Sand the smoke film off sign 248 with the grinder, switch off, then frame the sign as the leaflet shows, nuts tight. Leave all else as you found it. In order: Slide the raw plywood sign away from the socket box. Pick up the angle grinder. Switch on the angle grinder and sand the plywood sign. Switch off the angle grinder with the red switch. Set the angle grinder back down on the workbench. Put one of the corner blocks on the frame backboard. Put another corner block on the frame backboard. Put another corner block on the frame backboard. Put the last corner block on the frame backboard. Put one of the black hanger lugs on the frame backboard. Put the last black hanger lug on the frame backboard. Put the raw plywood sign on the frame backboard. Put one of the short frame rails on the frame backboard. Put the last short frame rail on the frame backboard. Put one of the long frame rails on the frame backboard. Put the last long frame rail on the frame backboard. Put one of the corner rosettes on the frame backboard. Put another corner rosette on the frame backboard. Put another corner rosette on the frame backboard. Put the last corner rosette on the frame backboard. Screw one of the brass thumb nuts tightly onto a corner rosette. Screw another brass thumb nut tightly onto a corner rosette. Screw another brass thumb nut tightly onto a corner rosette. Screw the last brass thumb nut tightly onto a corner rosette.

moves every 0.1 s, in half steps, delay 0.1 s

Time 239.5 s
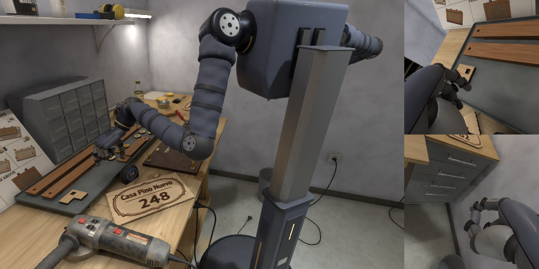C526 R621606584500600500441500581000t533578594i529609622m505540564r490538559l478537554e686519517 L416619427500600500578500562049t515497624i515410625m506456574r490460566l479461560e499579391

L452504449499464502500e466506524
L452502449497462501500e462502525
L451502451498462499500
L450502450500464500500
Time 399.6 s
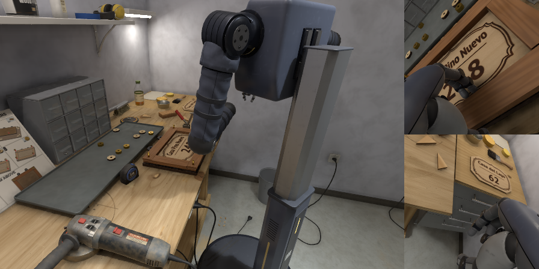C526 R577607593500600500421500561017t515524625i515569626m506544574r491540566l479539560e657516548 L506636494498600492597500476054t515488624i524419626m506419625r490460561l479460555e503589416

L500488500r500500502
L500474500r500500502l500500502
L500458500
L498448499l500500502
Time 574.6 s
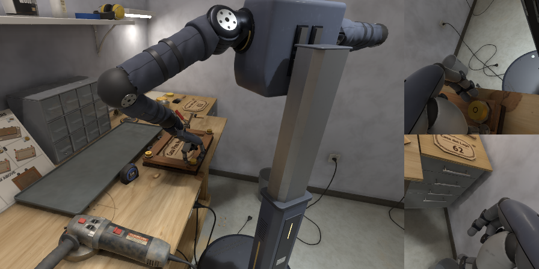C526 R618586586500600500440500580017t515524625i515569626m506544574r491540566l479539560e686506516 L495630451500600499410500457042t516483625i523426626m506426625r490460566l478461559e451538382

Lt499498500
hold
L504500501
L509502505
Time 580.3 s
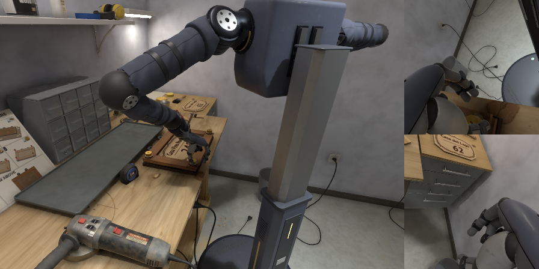C526 R618586585500600500440500580017t515524625i515569626m506544574r491540566l479539560e686506516 L499630449500600500410500457039t519480624i523426626m506426625r490460566l478461559e452538381

L481498512t497499500
L490498509
Lt499498500
hold
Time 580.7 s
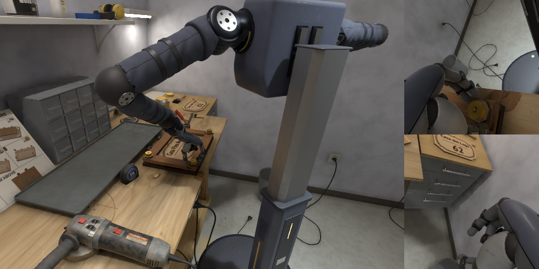C526 R618586586500600500440500580017t515524625i515569626m506544574r491540566l479539560e686506516 L495630451500600499410500457040t516481625i523426626m506426625r490460566l478461559e450537383

L500500500
L500500500500492500500
L500502500499456502500
L502502501499420502500e552494438
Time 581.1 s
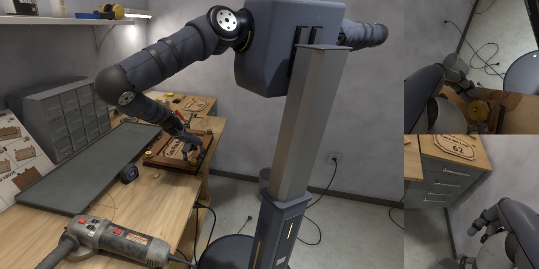C526 R618586586500600500440500580017t515524625i515569626m506544574r491540566l479539560e686506516 L495630451500600499413500451039t515480625i523426626m506426625r490460566l478461559e450537382

L504500499502404501500
L503498499502400501500e659534392
L501498498499398502500e691542410
L498500499499398502500e715542438
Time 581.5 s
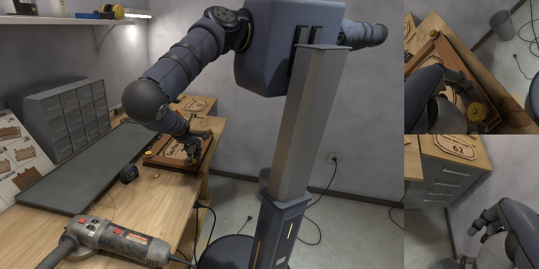C526 R618585585500600500440500580017t515524625i515569626m506544574r491540566l479539560e686506516 L495630451501600500467500405039t515480625i523426626m506426625r490460566l478461559e471539365

L497500501499398504500e726540471
L499500502499398504500e726534507
L500500500499398502500e716528542
L500500500499406502500e687520564
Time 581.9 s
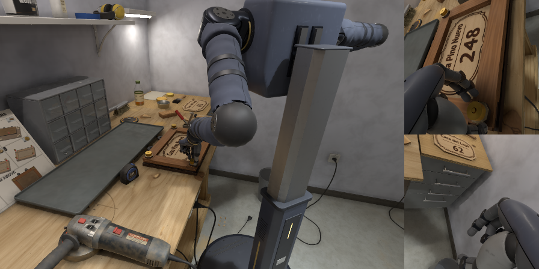C526 R618586586500600500440500580017t515524625i515569626m506544574r491540566l479539560e686506516 L495630451501600500543499410039t515480625i523426626m506426625r490460566l478461559e518548358

L497500501499442502500e612512550
L497500501499480502500
L496502501499496502500
hold
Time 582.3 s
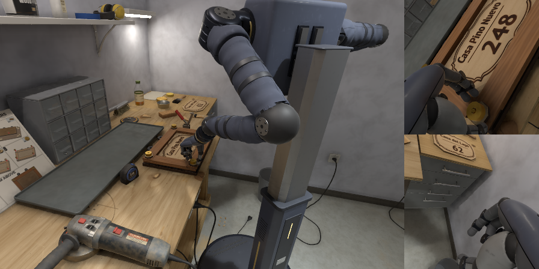C526 R618586586500600500440500580017t515524625i515569626m506544574r491540566l479539560e686506516 L495630451500600500572500430039t515480625i523426626m506426625r490460566l478461559e543550367

L501500498
Lt500495500i500505500m500505500e495498496
Lt500487500i500513500m500512500
Lt500487500i500513500m500512500e487500493
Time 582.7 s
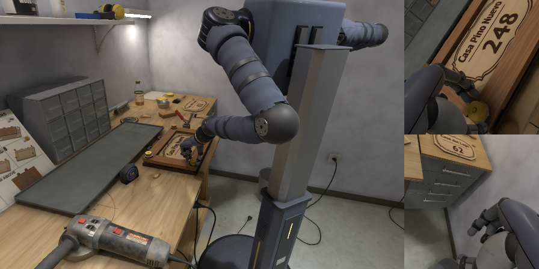C526 R618585586500600500440500580017t515524625i515569626m506544574r491540566l479539560e686506516 L495630451500600500572500431034t515478625i523429626m506429626r490460566l478461559e544550367

Lt500493500i500507500m500506500
Lt501490497i500503498m500504498r500500499
Lt502478491i499508496m499509495r500500497l501500498
L500500500t503467485i498514494m499514492
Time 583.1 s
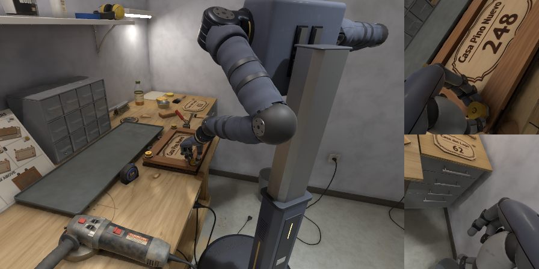C526 R618585586500600500440500580017t515524625i515569626m506544574r491540566l479539560e686506516 L495630451500600500572500431020t515472625i524436626m506435626r490460565l478461559e542550366

Lt503469487r500500497l501500497
Lt503469487i497516495m500515494r500500497
Lm500515494l500500498
Li497515495r500500497l500500498
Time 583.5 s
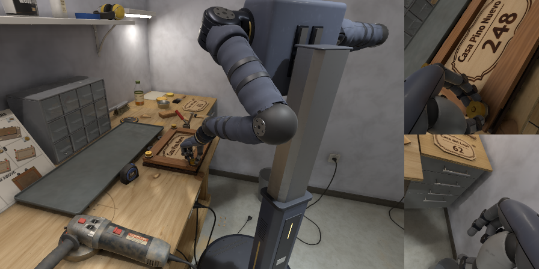C526 R618585586500600500440500580017t515524625i515569626m506544574r491540566l479539560e686506516 L495630450500600499572500431018t515470624i524438625m506436625r491460561l479460556e542550366

Ll500500498
Lr500500497l500499498
L497498501500504500500
L497498501500534500500t504469487r499499498l500499498e425494465
L497498501500564500500
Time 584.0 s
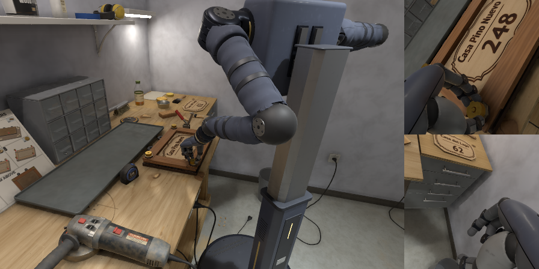C526 R618586586500600500440500580017t515524625i515569626m506544574r491540566l479539560e686506516 L495630451500600499571500430018t515470624i524438625m506436625r491460558l479460553e541550365

L497498501501576498500
L497498501501580498500r500498499l500499499
L499498502501580498500
L501498503501580498500
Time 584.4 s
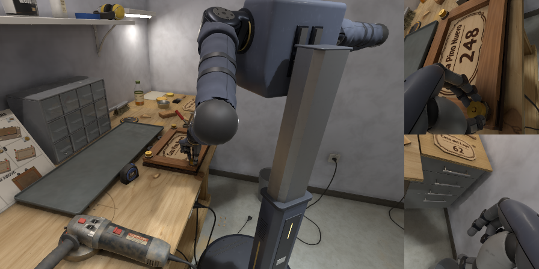C526 R618585585500600500440500580017t515524625i515569626m506544574r491540566l479539560e686506516 L495630450500600500525500403017t517470624i524437625m506437625r490459557l478459552e502545356

L503498503500582500500t500469486r500499499
L501498503500576500500e328448597
L502498501499562497500e380460587
L502498501499550497500
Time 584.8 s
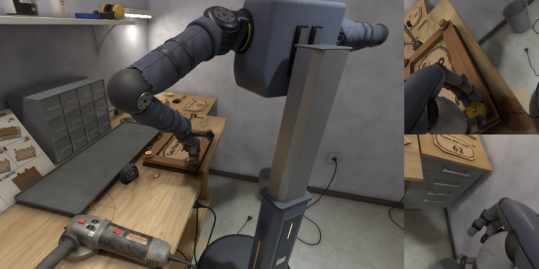C526 R618585586500600500440500580017t515524625i515569626m506544574r491540566l479539560e686506516 L495630451499600500466500406017t517470624i524438625m505437625r490458556l478458551e459534371

L502498501500546500500e432474572
L502498501500544500500
L500498500501542498500t499469487m500513494e458482559
L500498500500540500500
